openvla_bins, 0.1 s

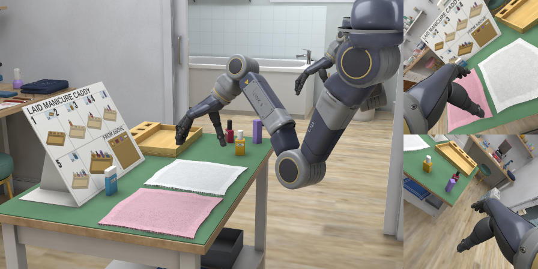R 424 -159 1962, 1 96 27, -96 -7 27, 96, tips 15 -12 123, 21 106 124, 4 106 125, -13 107 122, -28 104 102. L 1 18 1427, 1 96 27, 96 7 -27, 96, tips 15 12 123, 21 -106 124, 4 -106 125, -13 -107 122, -28 -104 102. Base. Camera 556, -1 -96 -27

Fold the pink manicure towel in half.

127 135 130 128 128 128 255 128 128 128 128 128 128 128 128 128 128 128 128 128 128 128 128 135 130 128 128 128 255 128 128 128 128 128 128 128 128 128 128 128 128 128 128 128 128 128 128
